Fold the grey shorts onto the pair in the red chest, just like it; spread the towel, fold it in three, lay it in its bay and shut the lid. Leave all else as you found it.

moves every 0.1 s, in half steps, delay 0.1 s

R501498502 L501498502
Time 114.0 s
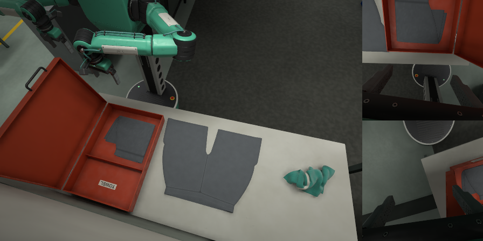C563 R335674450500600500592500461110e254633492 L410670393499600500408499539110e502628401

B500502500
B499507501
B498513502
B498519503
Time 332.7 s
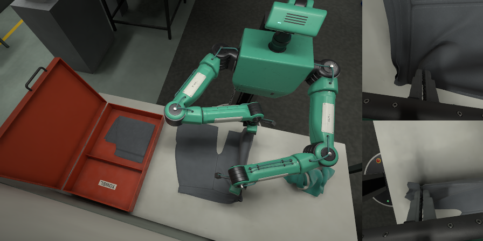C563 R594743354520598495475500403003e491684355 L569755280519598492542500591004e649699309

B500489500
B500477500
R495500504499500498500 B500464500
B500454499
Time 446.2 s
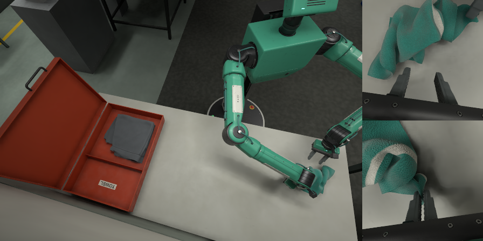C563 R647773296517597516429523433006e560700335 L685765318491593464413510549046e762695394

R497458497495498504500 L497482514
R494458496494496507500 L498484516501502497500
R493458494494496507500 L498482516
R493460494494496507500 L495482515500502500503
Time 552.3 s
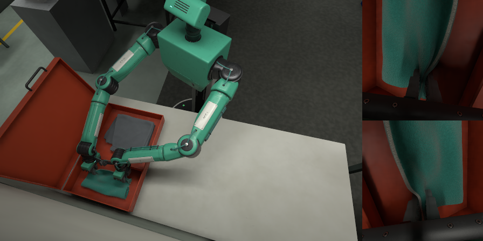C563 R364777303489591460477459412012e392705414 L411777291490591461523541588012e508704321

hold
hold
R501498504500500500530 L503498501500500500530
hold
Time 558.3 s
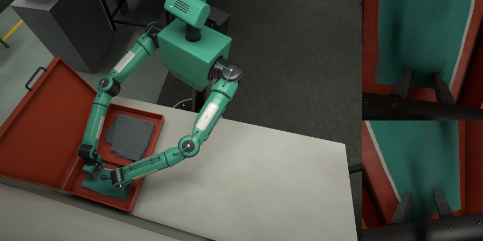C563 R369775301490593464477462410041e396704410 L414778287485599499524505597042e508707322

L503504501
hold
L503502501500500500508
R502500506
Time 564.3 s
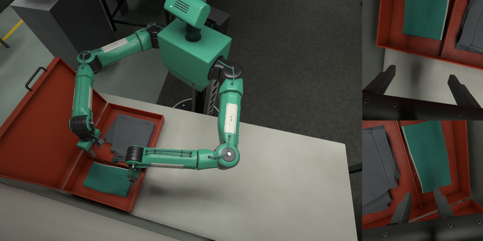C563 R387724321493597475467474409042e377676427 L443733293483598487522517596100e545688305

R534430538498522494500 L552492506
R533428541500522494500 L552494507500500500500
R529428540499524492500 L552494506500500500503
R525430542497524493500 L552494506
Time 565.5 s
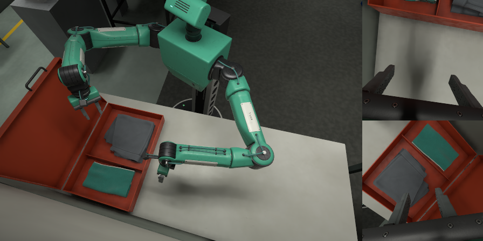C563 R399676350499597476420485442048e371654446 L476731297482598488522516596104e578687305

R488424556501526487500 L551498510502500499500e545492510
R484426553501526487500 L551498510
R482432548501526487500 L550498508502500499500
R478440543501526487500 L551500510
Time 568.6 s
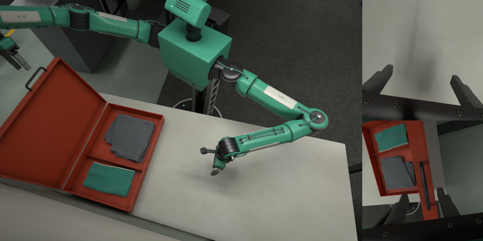C563 R326646390516596478405521525054e372638464 L539736307484599495523509597110e636679339

R503514503500500500495
R505522502
R505528502498500501497
R507536502
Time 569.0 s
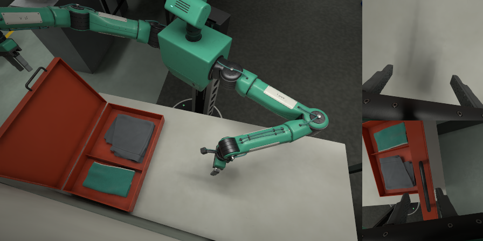C563 R327650390516596478405521525046e370641468 L539736307484599495523509597110e636679339

R507540502500500500497
R506538500
R506532500500500500497
R505522502
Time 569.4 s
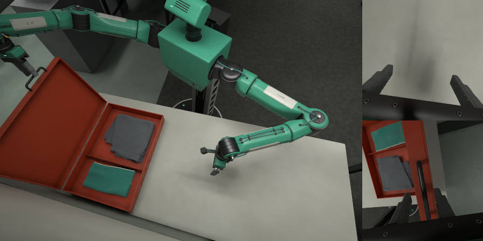C563 R328657390515596478405521525043e369644471 L539736307484599495523509597110e636679339

R505514502
hold
hold
R501500502
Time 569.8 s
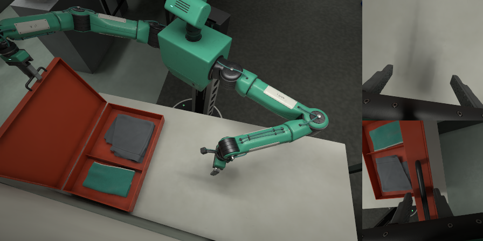C563 R329661390515596478405521525040e368646473 L539736307484599495523509597110e636679339

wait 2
R501498504
hold
R503500501
R503502501
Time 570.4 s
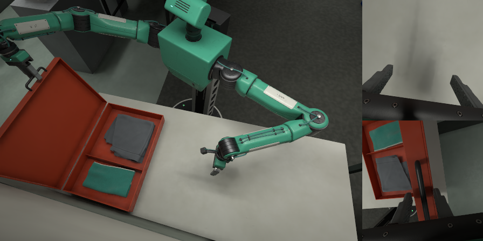C563 R329661390515596478405521525040e367647473 L539736307484599495523509597110e636679339

R503502501
R503502501
hold
hold
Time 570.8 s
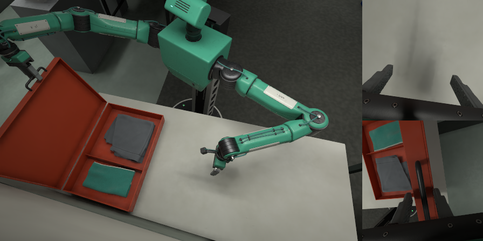C563 R329662389515596478405521525040e367647473 L539736307484599495523509597110e636679339

hold
R501498504500500500494
hold
R501498502500500500494
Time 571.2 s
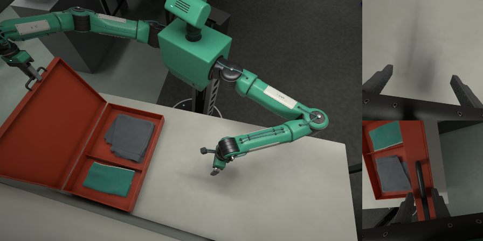C563 R329662390515596478405521525034e367647473 L539736307484599495523509597110e636679339

hold
R503498501500500500494
hold
R501498504500500500494
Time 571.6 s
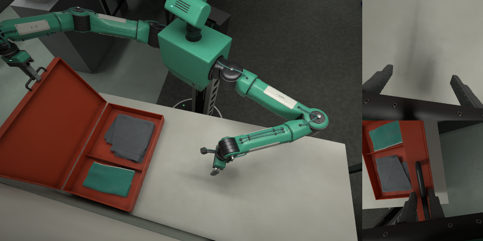C563 R329662389515596478405521525022e367647473 L539736307484599495523509597110e636679339

Re503492497
R501498504500500500494
R503498501
R503498501500500500497
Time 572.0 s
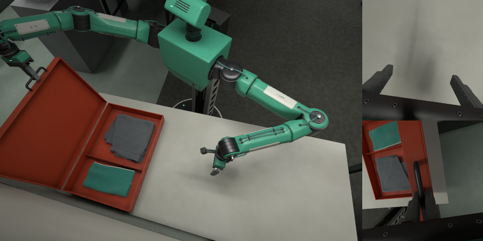C563 R329662390515596478405521525010e368646473 L539736307484599495523509597110e636679339

hold
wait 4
R511496500
R521494498501500502500
R532490494501500504500
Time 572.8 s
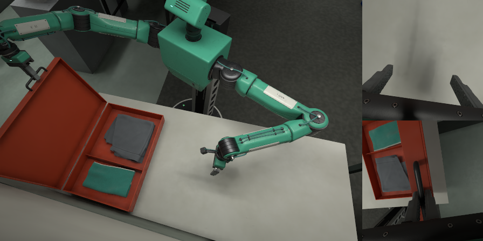C563 R329662389515596478405521525010e368646474 L539736307484599495523509597110e636679339

R540488493502500506500
R549488489500498506500
R557488486500498506500
R560490487502500506500
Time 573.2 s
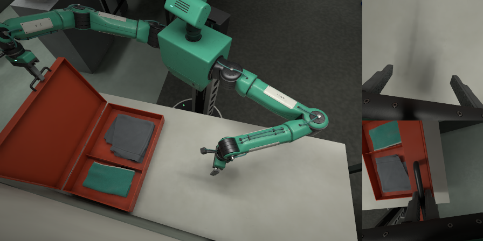C563 R339660387510597479404516525010e368644476 L539736307484599495523509597110e636679339

R560490487503500507500
R560494487503498507500
R561494487502498506500
R561496487502498506500
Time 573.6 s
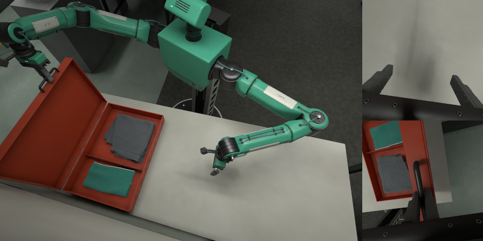C563 R350658384505598481404509526010e369643477 L539736307484599495523509597110e636679339

R561498487500498506500
R561500487500498506500e505486492
R560502489502500506500e506484489
R560504489502500506500e507486484
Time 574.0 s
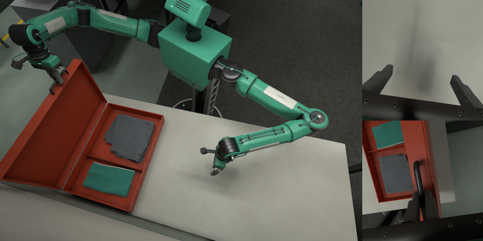C563 R363658380499598482403504526010e370640476 L539736307484599495523509597110e636679339

R560506489502498506500
R558508490502498506500
R558510490503498507500
R558512490503498507500
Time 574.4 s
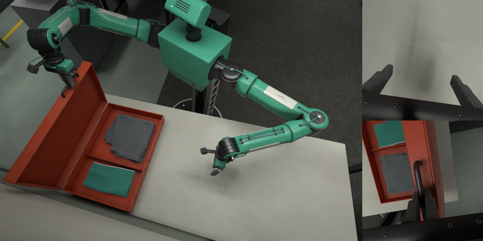C563 R378660376493598484403497526010e372637472 L539736307484599495523509597110e636679339

R557512491502498506500
R549512494501498504500
R541510495501498504500
R530508499
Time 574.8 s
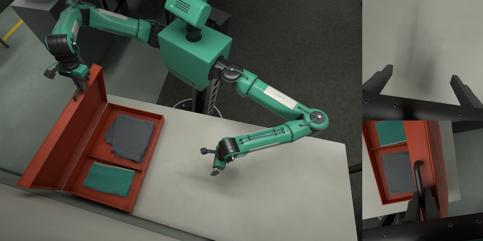C563 R388663373488598485404492526010e373635469 L539736307484599495523509597110e636679339

R520506501503498501500
R510502505
hold
R500498506
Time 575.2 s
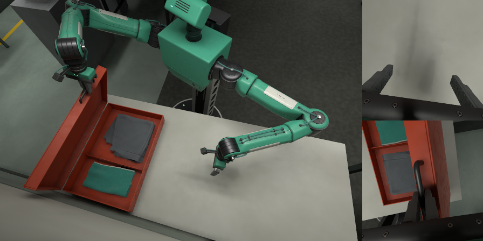C563 R393664372486598486404490525010e374634466 L539736307484599495523509597110e636679339

hold
R502498506
R508500505500500500500
R518504502501500502500
R528510500501498504500e509490484
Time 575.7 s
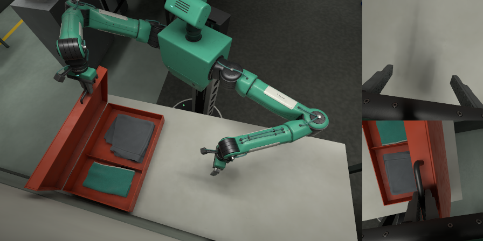C563 R395665372485598486404489526010e374634465 L539736307484599495523509597110e636679339

R537514496501498504500
R545520495502500506500
R553524492503498507500
R555528493505498507500
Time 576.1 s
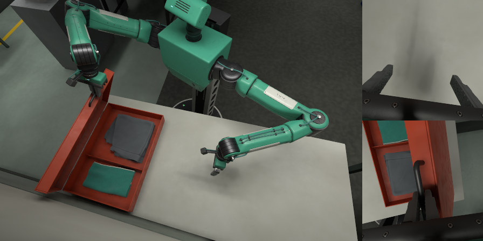C563 R405670369480597487405483525010e377631460 L539736307484599495523509597110e636679339

R555530493505498507500
R555532493503498507500
R554534494502498506500
R552536495502498506500e521492455
